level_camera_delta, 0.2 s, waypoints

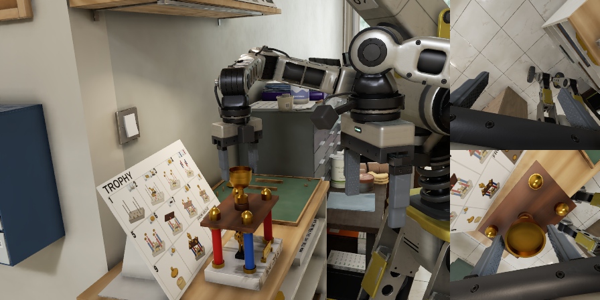R 15 292 912, 0 100 1, 84 -1 55, 68. L 196 230 542, 0 100 0, -18 0 98, 110. Base. Camera 535, -2 25 97, 100 6 0

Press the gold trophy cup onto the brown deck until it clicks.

R500484500 L500500500 B500500500
